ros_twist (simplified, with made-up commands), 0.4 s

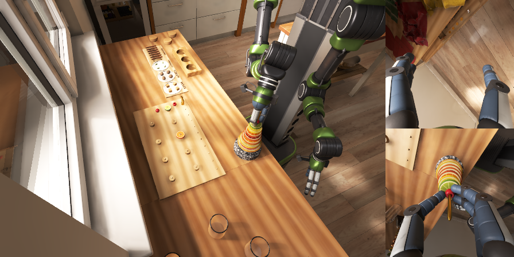R 483 233 1040, -2 6 -100, -92 -39 0, 11, tips 0 -16 145, 12 11 147, -12 12 147. L 289 478 717, 31 34 -89, -76 -47 -45, 126, tips 0 75 145, 12 -74 147, -12 -74 147. Base. Camera 949 538 1640, -32 -52 -79, -85 53 0

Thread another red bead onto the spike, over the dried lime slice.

right_twist: {linear: {x: 0.082, y: -0.127, z: -0.010}, angular: {x: 0.00, y: 0.00, z: -0.10}}
right_gripper: {position: 0.040}
right_thumb: {thumb_x: 0.000, thumb_y: -0.044, thumb_z: 0.001}
right_index: {index_x: 0.000, index_y: 0.046, index_z: 0.000}
right_middle: {middle_x: 0.000, middle_y: 0.051, middle_z: -0.001}
left_twist: {linear: {x: 0.000, y: 0.000, z: 0.000}, angular: {x: 0.00, y: 0.00, z: 0.00}}
left_gripper: {position: 0.126}
left_thumb: {thumb_x: 0.000, thumb_y: 0.000, thumb_z: 0.000}
left_index: {index_x: 0.000, index_y: 0.000, index_z: 0.000}
left_middle: {middle_x: 0.000, middle_y: 0.000, middle_z: 0.000}
cmd_vel: {linear: {x: 0.000, y: 0.000}, angular: {z: 0.000}}
